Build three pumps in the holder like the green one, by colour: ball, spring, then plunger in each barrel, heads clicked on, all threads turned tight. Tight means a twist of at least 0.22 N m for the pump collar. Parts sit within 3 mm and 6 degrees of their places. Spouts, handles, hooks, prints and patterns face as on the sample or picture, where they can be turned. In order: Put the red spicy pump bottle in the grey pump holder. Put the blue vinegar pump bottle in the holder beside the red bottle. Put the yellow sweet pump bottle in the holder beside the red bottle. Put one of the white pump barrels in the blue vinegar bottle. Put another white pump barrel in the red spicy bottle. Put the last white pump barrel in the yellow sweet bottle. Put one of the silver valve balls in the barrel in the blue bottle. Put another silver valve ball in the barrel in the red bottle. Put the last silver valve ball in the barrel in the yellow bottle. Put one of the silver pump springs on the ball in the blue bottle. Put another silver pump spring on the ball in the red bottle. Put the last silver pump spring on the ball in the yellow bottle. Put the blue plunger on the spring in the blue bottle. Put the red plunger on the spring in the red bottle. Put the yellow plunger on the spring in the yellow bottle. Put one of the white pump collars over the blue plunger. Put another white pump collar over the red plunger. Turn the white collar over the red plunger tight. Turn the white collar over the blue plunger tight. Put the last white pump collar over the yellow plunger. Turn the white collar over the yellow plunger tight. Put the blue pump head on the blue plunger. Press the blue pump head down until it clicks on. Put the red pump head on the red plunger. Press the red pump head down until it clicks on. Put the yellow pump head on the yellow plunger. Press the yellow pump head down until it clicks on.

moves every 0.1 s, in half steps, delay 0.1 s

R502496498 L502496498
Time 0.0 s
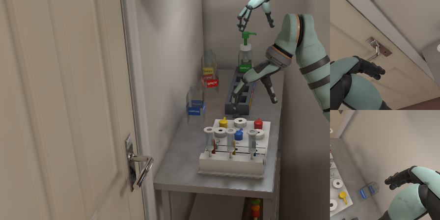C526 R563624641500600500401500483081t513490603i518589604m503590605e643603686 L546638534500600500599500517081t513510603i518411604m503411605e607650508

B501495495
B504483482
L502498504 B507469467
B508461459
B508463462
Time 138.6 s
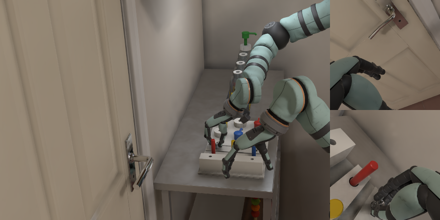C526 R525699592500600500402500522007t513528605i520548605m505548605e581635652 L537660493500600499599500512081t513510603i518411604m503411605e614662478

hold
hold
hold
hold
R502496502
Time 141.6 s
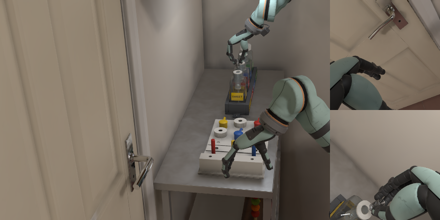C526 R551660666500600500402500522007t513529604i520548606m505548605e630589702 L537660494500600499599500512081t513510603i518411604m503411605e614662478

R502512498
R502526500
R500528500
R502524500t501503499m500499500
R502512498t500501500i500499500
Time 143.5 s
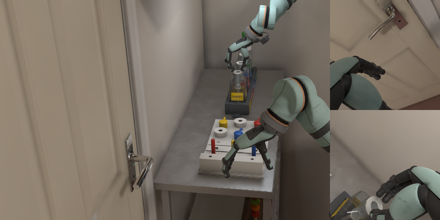C526 R550667665500600500403500522020t513523604i520556606m505556605e628593702 L537660494500600499599500512081t513510603i518411604m503411605e614662478

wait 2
R502496498
hold
R502492498t500499500i500501499m500501500
R502476496
R503460488i500501500
R502462462
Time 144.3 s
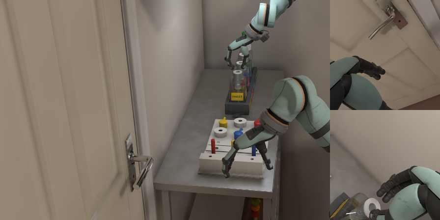C526 R550662663500600500403500522022t512523604i520557605m505557605e628591702 L537660494500600499599500512081t513510603i518411604m503411605e614662478

R504476432
R503492412500500502500
R502504400e427542480
R502510398500500502500
R504514398
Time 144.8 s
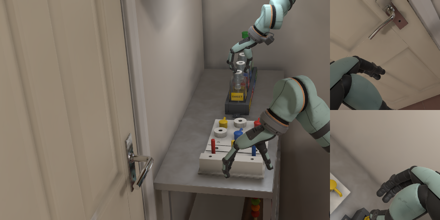C526 R550662638499600500403499522022t512522604i520557605m505557605e613600697 L537660494500600499599500512081t513510603i518411604m503411605e614662478

R506516398502500502500
R506518398
R504520400500500502500
R504522400
R504524400500500502500
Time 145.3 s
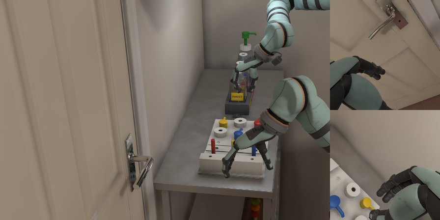C526 R551669610497600501403497523022t512522604i520557605m505557605e591615680 L537660493500600499599500512081t513510603i518411604m503411605e614662478

R504522400e441538413
R505524402500500502500e449532407
R505526402e459532406
R503526404500498502500
R505526408
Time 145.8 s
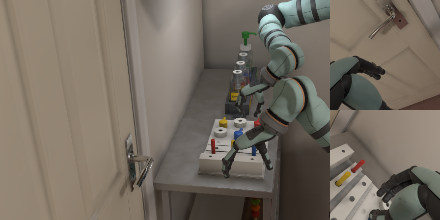C526 R551677582496600502403496522022t512522604i520557605m505557605e577625653 L537660493500600499599500512081t513510603i518411604m503411605e614662478

R504520428498500502500
R503514450
R503508476
hold
hold
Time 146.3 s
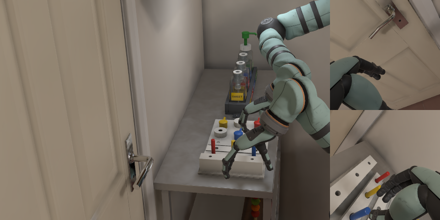C526 R551680573495600501403495522022t512522604i520557605m505557605e576629641 L537660493500600500599500512081t513510603i518411604m503411605e614662478

R502496504500500502500
hold
hold
R502498500
hold
R502510502
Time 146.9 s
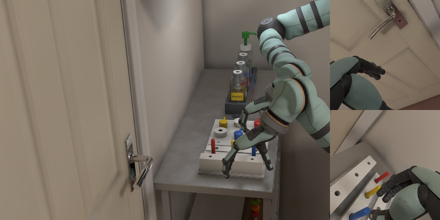C526 R551680573495600501403494522022t512522604i520557605m505557605e576629641 L537660493500600500599500512081t513510603i518411604m503411605e614662478

R500530504
R500540504
R502540502
R504526502
R504510502
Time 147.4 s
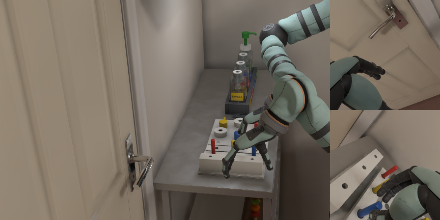C526 R551690573495600501403495522022t512522604i520557605m505557605e578634641 L537660493500600499599500512081t513510603i518411604m503411605e614662478

hold
hold
Rt500505500i500494500m500495500
hold
Rt500505500i500494500m500495500
Rt500504500i500494500m500495500
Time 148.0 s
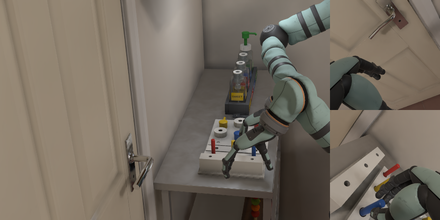C526 R551690573495600501403495522011t513527604i520550606m505551605e578634641 L537660493500600499599500512081t513510603i518411604m503411605e614662478

Rt500504500i500494500m500495500
Rt500504500i500493500m500495500
Rt500499500i500499499m500495500
Rt501503499i499496498m500499499
Rt501509497i499495498m500498498
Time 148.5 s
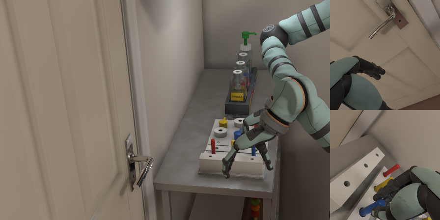C526 R551690573495600501403494522006t512528605i520546606m505547605e578634641 L537660493500600499599500512081t513510603i518411604m503411605e614662478

Rt502515495i498493498m500496497
Rt502517494i498492497m499494497
Rt502515495i498491497
hold
hold
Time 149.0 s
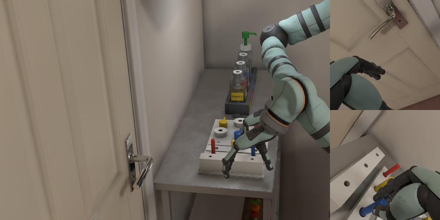C526 R551690573495600501403494522002t512531604i521545606m505547605e578634641 L537660493500600499599500512081t513510603i518411604m503411605e614662478

Rm500493497
hold
R502496504
hold
hold
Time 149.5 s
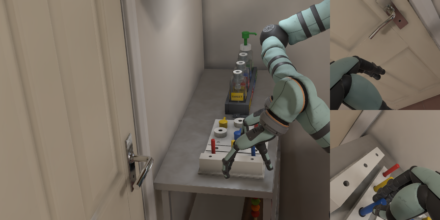C526 R551690574495600501403494522002t512531604i521544606m505547605e578634642 L537660493500600499599500512081t513510603i518411604m503411605e614662478

hold
R502474500
R502452506
R504452532e492470532
R507460560e501468558
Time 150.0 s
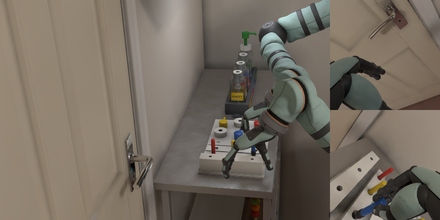C526 R552682578494600501403494522002t512531604i521544606m505547605e577630645 L537660493500600500599500512081t513510603i518411604m503411605e614662478

R507460583e511466581
R509460597
R508462603
R508460603
R508460601
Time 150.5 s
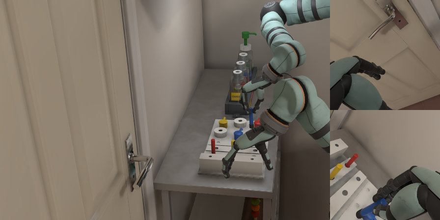C526 R553671605494600501403494522002t512531604i521544606m505547605e584620670 L537660493500600500599500512081t513510603i518411604m503411605e614662478

R508462601t504514495
R508464601
R508464601
R508464601
R508464601
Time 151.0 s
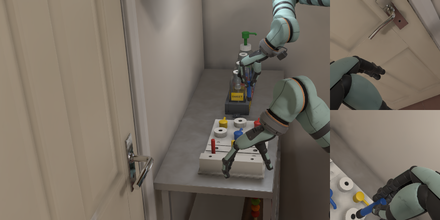C526 R555662633495600501403494522002t513531604i521545606m505546605e606605694 L537660494500600499599500512081t513510603i518411604m503411605e614662478

R508464601
R508464601
R508466601
R508468601
R508470603
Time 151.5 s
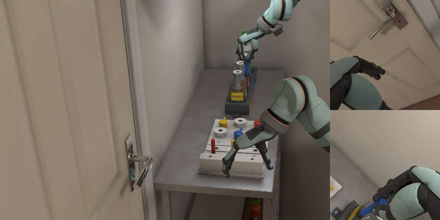C526 R557654659495600501403495522002t513531604i521545606m505546605e633585702 L537660494500600499599500512081t513510603i518411604m503411605e614662478

R508470603
R508472601
R510474601i497491496
R510478603e543478490
R508482603e530488494
